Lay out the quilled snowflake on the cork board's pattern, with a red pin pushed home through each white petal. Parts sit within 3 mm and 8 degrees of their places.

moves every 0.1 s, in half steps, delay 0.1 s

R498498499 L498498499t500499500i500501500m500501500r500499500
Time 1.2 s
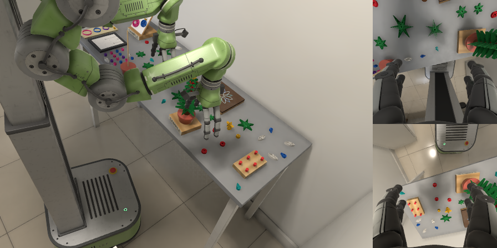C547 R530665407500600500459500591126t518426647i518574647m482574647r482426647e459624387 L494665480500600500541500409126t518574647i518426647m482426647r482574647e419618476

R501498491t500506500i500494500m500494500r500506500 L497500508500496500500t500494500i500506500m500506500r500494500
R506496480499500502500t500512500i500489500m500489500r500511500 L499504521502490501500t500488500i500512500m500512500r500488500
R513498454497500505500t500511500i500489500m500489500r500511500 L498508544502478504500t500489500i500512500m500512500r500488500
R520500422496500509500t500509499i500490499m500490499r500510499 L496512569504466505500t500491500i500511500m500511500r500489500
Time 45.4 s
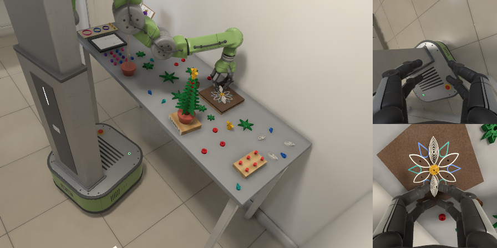C547 R565706507500600500402500483013t518485647i518513646m482511645r482488645e491646485 L349781524501591458473541587050t518533647i518467647m482467647r482533647e383658533

R499504498
hold
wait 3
R496498497
hold
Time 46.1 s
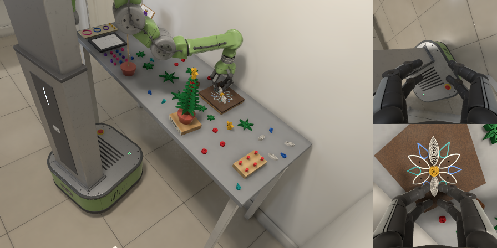C547 R565707507500600500402500483013t518485647i518513646m482511645r482488645e490646485 L349781524501591458473541587050t518533647i518467647m482467647r482533647e383658533

R497498499
hold
hold
Ri500498500r500501500
R497498499t500501500i500499500r500501500
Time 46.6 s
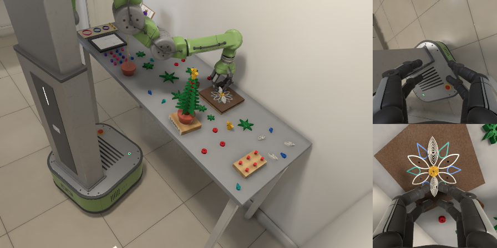C547 R564707507500600500402500483013t518485647i518513646m482511645r482488645e490646485 L349781524501591458473541587050t518533647i518467647m482467647r482533647e383658533

Rt500499500i500501500m500501500r500499500
Rt500498500i500501500m500502500r500498500
Rt500498500i500502500m500503500r500497500
Rt500497500i500503500m500503500r500497500
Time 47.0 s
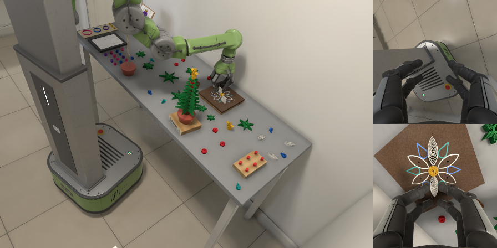C547 R564707507500600500402500483016t518483647i518515646m482512645r482487645e490646485 L349781524501591458473541587050t518533647i518467647m482467647r482533647e383658533

Rt500498500m500504500r500497500
Ri500502500m500504501r500497501
Ri500502500r500497501
Rm500502501
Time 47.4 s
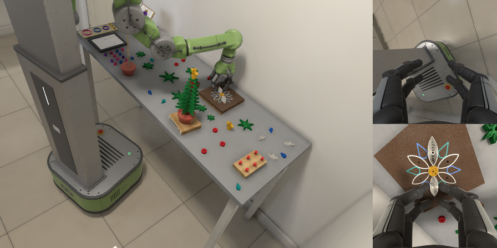C547 R564707507500600500402500483020t518481647i518517646m482517646r482484646e490646485 L349781524501591458473541587050t518533647i518467647m482467647r482533647e383658533

hold
Rm500501500r500499500
hold
R499496498m500501500
R499484498
R497474499
R489472506500504500500
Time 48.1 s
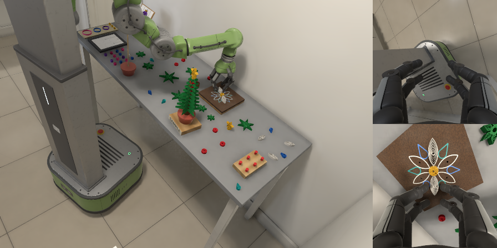C547 R564705507500600500402500483022t518481647i518519646m482519646r482482646e490646485 L349781524501591458473541587050t518533647i518467647m482467647r482533647e383658533

R480476513500510500500
R459480529500520500500
R437484547501534502500
R420488563501546502500
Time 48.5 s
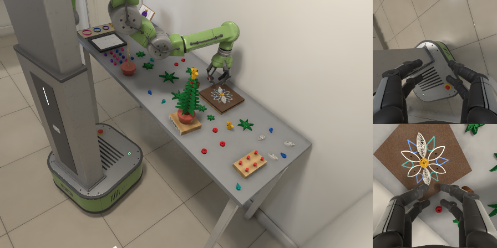C547 R558701511500600500400500494022t518481647i518519646m482519646r482482646e487646485 L349781524501591458473541587050t518533647i518467647m482467647r482533647e383658533

R412490574500552500500
R413492580500554500500
R417492582503556501500
R422494584503558501500
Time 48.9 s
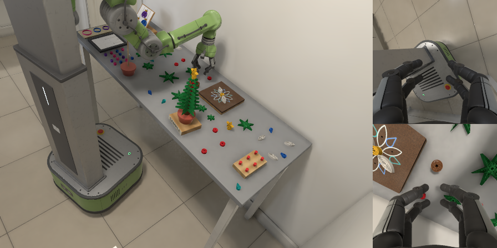C547 R540699528501600500405501532022t518481647i518519646m482519646r482482646e477649486 L349781524501591458473541587050t518533647i518467647m482467647r482533647e383658533

R428494586501560502500
R431494591501562502500
R434492594501562502500
R437492595503562501500
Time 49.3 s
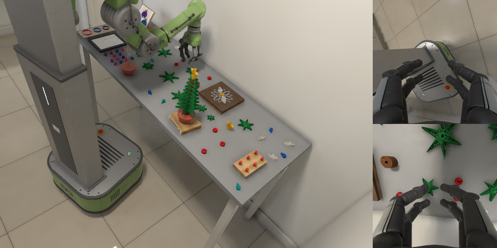C547 R524697546501600499429501570022t518481647i518519646m482519646r482482646e473650490 L349781524501591458473541587050t518533647i518467647m482467647r482533647e383658533

R441492594503562501500
R447492596503562501500
R450492599501564502500
R454492601501564502500
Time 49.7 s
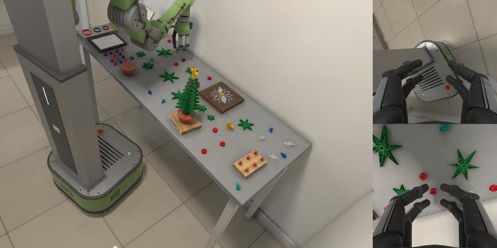C547 R512696567501600499468501595022t518481647i518519646m482519646r482482646e474650500 L349781524501591458473541587050t518533647i518467647m482467647r482533647e383658533

R460492600503562501500
R466494595503558501500
R474496584503552501500
R484500560504538500500
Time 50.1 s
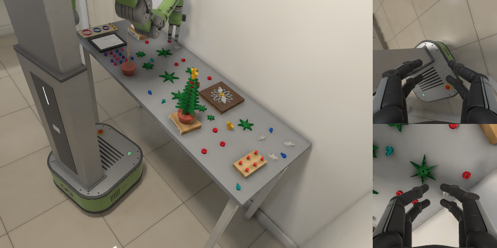C547 R504695588500600498512501599022t518481647i518519646m482519646r482482646e476645516 L349781524501591458473541587050t518533647i518467647m482467647r482533647e383658533

R493502538504524500500
R499502514
R501500502
hold
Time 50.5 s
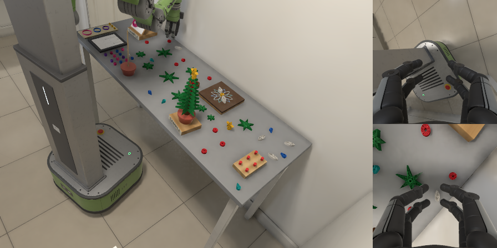C547 R502696595500600500527500596022t518481647i518519646m482519646r482482646e476641523 L349781524501591458473541587050t518533647i518467647m482467647r482533647e383658533

R502498499500500500500
hold
hold
hold
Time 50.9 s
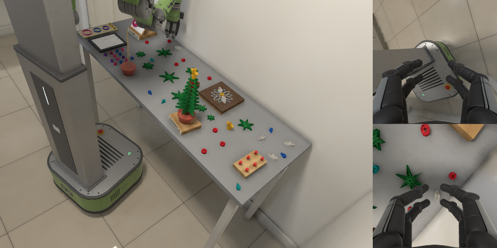C547 R502696595500600500527500596022t518481647i518519646m482519646r482482646e476641523 L349781524501591458473541587050t518533647i518467647m482467647r482533647e383658533

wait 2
R502500495
hold
R501498497
hold
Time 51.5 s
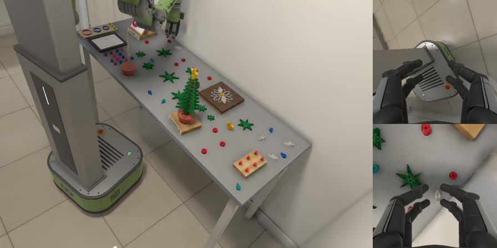C547 R502696595500600500527500596022t518481647i518519646m482519646r482482646e476641523 L349781524501591458473541587050t518533647i518467647m482467647r482533647e383658533

hold
R506510499
R512524498
R519538497500498500500
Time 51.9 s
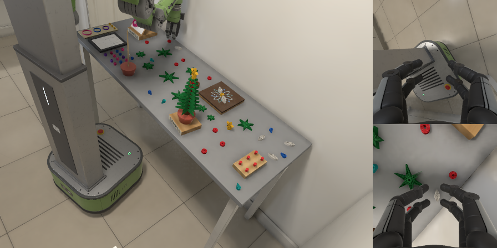C547 R503697595500600500527500596022t518481647i518519646m482519646r482482646e477641523 L349781524501591458473541587050t518533647i518467647m482467647r482533647e383658533

R520546496500496500500
R521548498
R519548497502498499500
R511538499
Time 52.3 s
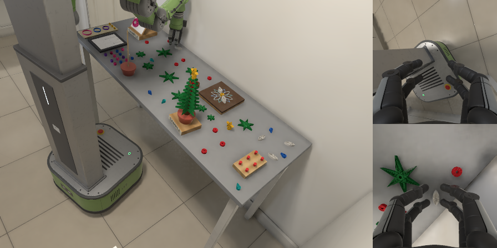C547 R508709595500600499525501597022t518481647i518519646m482519646r482482646e479640524 L349781524501591458473541587050t518533647i518467647m482467647r482533647e383658533

R504530498
R499514498
hold
hold
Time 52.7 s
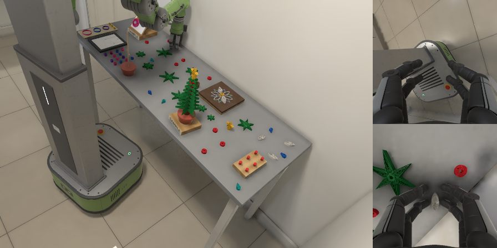C547 R509713595500600500525500597021t518481647i518519646m482519646r482482646e479640524 L349781524501591458473541587050t518533647i518467647m482467647r482533647e383658533

hold
Rt500502500i500498500m500498500r500502500
hold
Rt500502499i500498499m500497499r500503499
Rt500502499i500498499m500497499r500503499
hold
Ri500499500
Rt500501500
R501496497
R502486499
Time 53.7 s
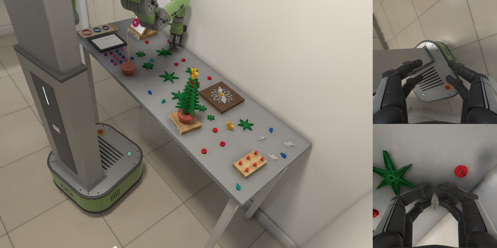C547 R509713595500600500525500597015t518484646i518515645m482516646r482484646e479640524 L349781524501591458473541587050t518533647i518467647m482467647r482533647e383658533

R501472497
R504468486
R511470469
R525474439
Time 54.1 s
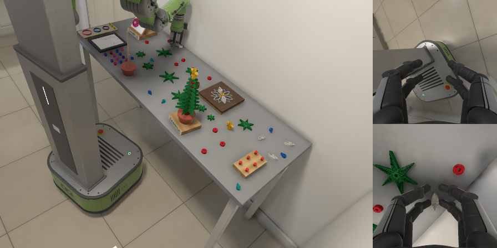C547 R509708594501600500525500597014t518485646i518515645m482516646r482485646e479641523 L349781524501591458473541587050t518533647i518467647m482467647r482533647e383658533

R538478410499502498500
R546486390
R550490381
R553492377498502501500
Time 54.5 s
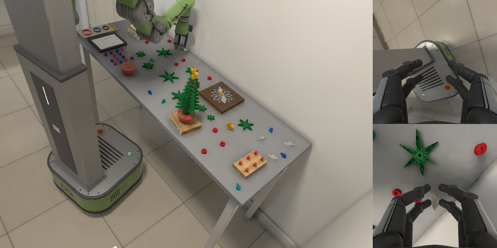C547 R516704577501600501526499597014t518485646i518515645m482516646r482485646e478648509 L349781524501591458473541587050t518533647i518467647m482467647r482533647e383658533

R553494377
R553496377498502501500
R555498378498502501500
R555498378
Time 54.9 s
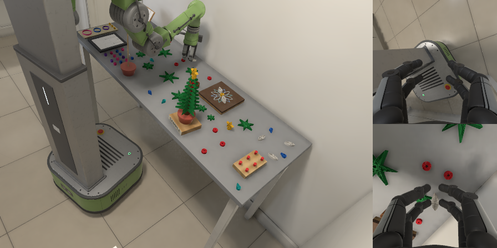C547 R528702551500600501527499596014t518485646i518515645m482516646r482485646e476653494 L349781524501591458473541587050t518533647i518467647m482467647r482533647e383658533

R555498378497504499500
R558496379497506499500
R558496379498504501500
R558496383498504501500
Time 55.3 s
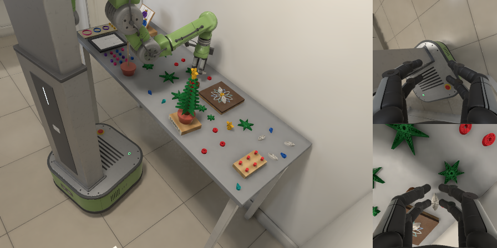C547 R541702523500600501530499596014t518485646i518515645m482516646r482485646e476654484 L349781524501591458473541587050t518533647i518467647m482467647r482533647e383658533

R556498391497506499500
R548500411497506499500
R536504436497506499500
R520510465
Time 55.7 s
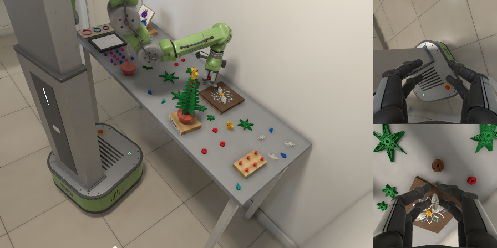C547 R551701503499600501533499595014t518485646i518515645m482516646r482485646e479653481 L349781524501591458473541587050t518533647i518467647m482467647r482533647e383658533

R507516487
hold
hold
hold
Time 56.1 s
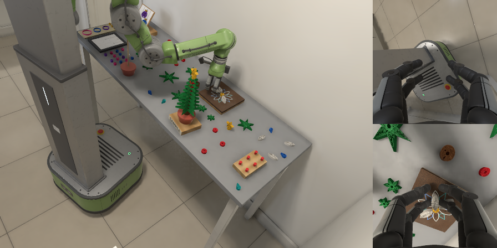C547 R554704499500600500534500594014t518485646i518515645m482516646r482485646e480653480 L349781524501591458473541587050t518533647i518467647m482467647r482533647e383658533

hold
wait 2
R498500501
hold
hold
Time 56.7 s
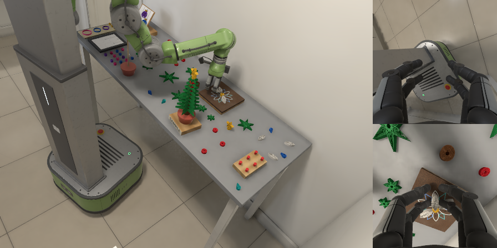C547 R554704499500600500534500594014t518485646i518515645m482516646r482485646e480653481 L349781524501591458473541587050t518533647i518467647m482467647r482533647e383658533

hold
R499506498
R501512497
R504514498
R504514498
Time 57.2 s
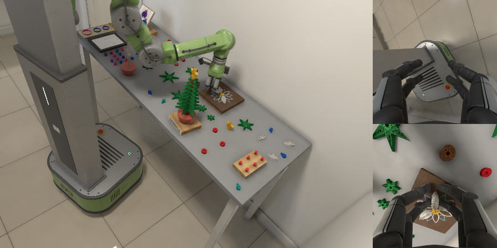C547 R554705499500600500534500594014t518485646i518515645m482516646r482485646e480653481 L349781524501591458473541587050t518533647i518467647m482467647r482533647e383658533

hold
hold
hold
hold
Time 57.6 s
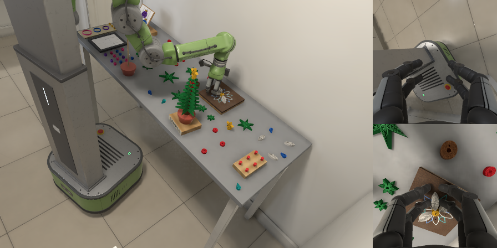C547 R555707499500600500534500594014t518485646i518515645m482516646r482485646e480654480 L349781524501591458473541587050t518533647i518467647m482467647r482533647e383658533

Rm500499500r500501500
Rt500498501i500501501m500501501r500499501
Rt500497501i500503501m500503501r500497501
Rt500497501i500503501r500497501
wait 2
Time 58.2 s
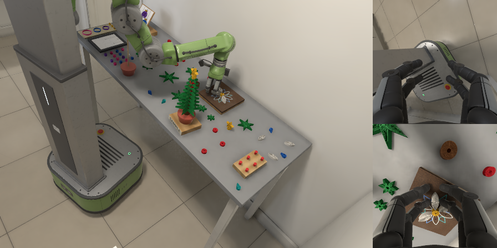C547 R555707499500600500534500594020t518482647i518518646m482518647r482482647e480654480 L349781524501591458473541587050t518533647i518467647m482467647r482533647e383658533

R500484500t500499500m500501500r500499500
R498470501
R490458512499500498500
R480454526498502496500
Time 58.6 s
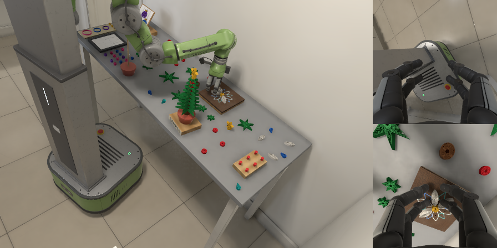C547 R554703499500600500534500594021t518481647i518518646m482519647r482481647e481653481 L349781524501591458473541587050t518533647i518467647m482467647r482533647e383658533

R463452554498506492500
R443452580496508488500
R429454596495508487500
R424460601493508488500
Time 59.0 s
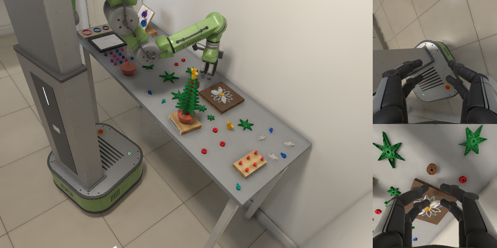C547 R546693512508600497538500592021t518481647i518518646m482519647r482481647e475653482 L349781524501591458473541587050t518533647i518467647m482467647r482533647e383658533

R420466601494506489500
R418468602496504488500
R417468600496504488500
R415472599495504491500e490476532 Le502500499
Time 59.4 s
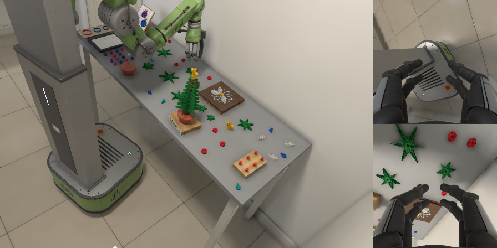C547 R529685534517598492542500591021t518481647i518518646m482519647r482481647e470652486 L349781524501591458473541587050t518533647i518467647m482467647r482533647e383658533

R413474600495502491500e491462539 Le502502499
R412474599496502488500e489454544 Le500502500
R410474595497502490500e487450552 Le500502500
R408474596495502491500e485446562 Le500502500
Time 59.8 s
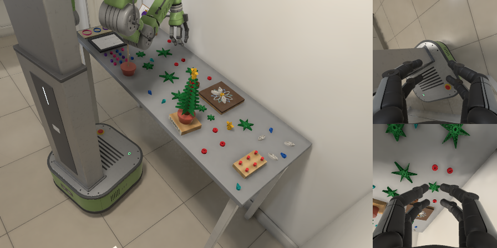C547 R510680556525596488544500590021t518481647i518518646m482519647r482481647e468645494 L349781524501591458473541587050t518533647i518467647m482467647r482533647e384658533

R408474596495502491500e483440570 Le502502499
R409474593497502490500e477440576 Le502502499
R407474594498502492500e473444582
R408476592496502493500e468448589
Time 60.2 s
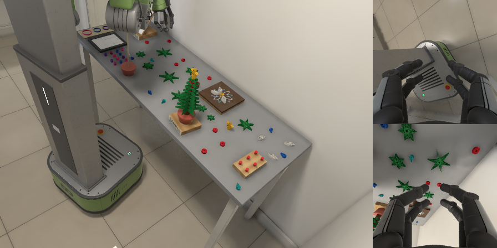C547 R491674576532593483546500589021t518481647i518518646m482519647r482481647e464633509 L349781524501591458473541587050t518533647i518467647m482467647r482533647e384658533

R412478585496502493500e465454588
R424484574499502494500e465462580
R444492552501502497500 Le500500500
R468500530500502500500
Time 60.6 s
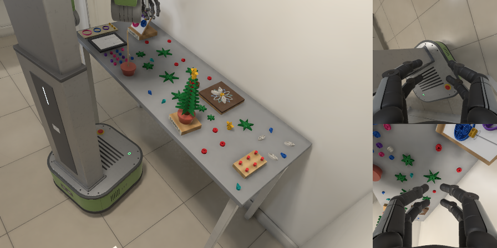C547 R473670593537591480548500588021t518481647i518518646m482519647r482481647e456622528 L349781524501591458473541587050t518533647i518467647m482467647r482533647e384658533

R488502511
hold
hold
hold
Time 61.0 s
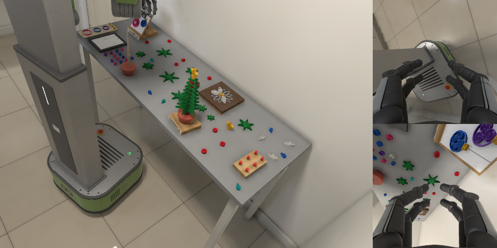C547 R470671596537591479548500588021t518481647i518518646m482519647r482481647e454621532 L349781524501591458473541587050t518533647i518467647m482467647r482533647e384658533

hold
hold
hold
hold
hold
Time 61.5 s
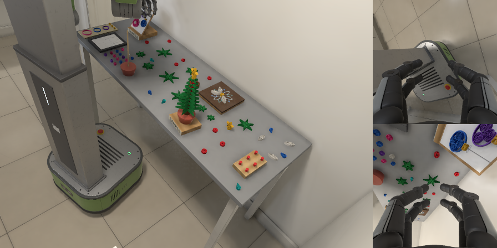C547 R470671596537591479548500588021t518481647i518518646m482519647r482481647e454621532 L349781524501591458473541587050t518533647i518467647m482467647r482533647e384658533

B499498500
B499492502
R503498496 B498484504
B496475506
B495467508
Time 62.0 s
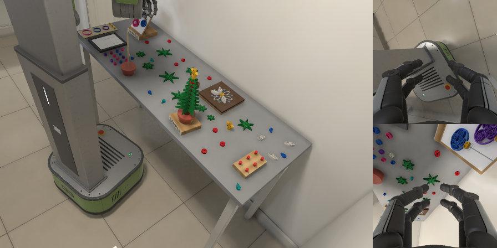C547 R471671595537591479548500588021t518481647i518518646m482519647r482481647e456621530 L350781522501591458473541587050t518533647i518467647m482467647r482533647e386658530

B494459510
B493452511
B492446512
B492441514
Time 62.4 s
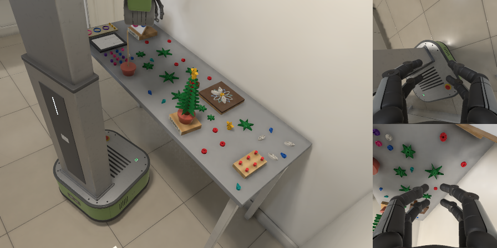C547 R483671582537591481545500589021t518481647i518518646m482519647r482481647e471621515 L364781506502591458470541586050t518533647i518467647m482467647r482533647e401658513

B492437515
B491433516
B491431516
B491430517
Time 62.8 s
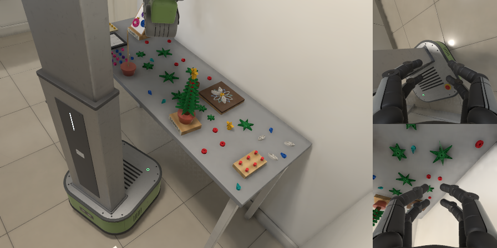C547 R497671568538591482541500591021t518481647i518518646m482519647r482481647e485621503 L380781487504591458467541585050t518533647i518467647m482467647r482533647e415658498

B491430517
B490430517
B491432516
B491435515
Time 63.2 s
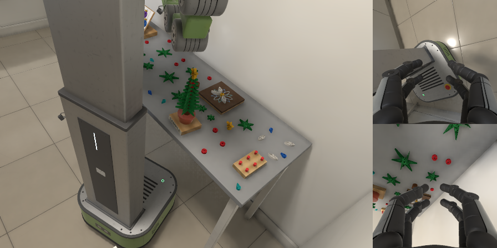C547 R517671549539591485536500593021t518481647i518518646m482519647r482481647e512621482 L405781462506591458462541583050t518533647i518467647m482467647r482533647e442658473

B492440514
B492445513
B493451512
B494458510
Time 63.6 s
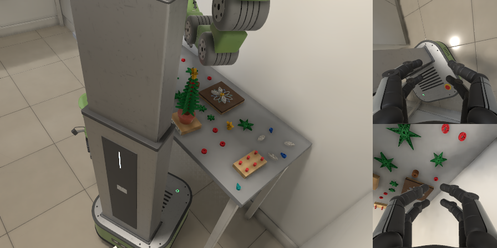C547 R533671536540591486532500595021t518481647i518518646m482519647r482481647e529621469 L425781444508591459458541581050t518533647i518467647m482467647r482533647e460658457

B495465508
B496472507
B497480505
B499489503
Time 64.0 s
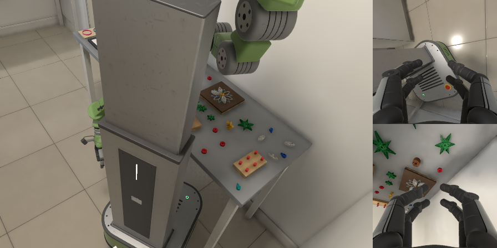C547 R541671529540591487530500595021t518481647i518518646m482519647r482481647e537621463 L436781435509591459457541580050t518533647i518467647m482467647r482533647e468658450

hold
hold
hold
hold
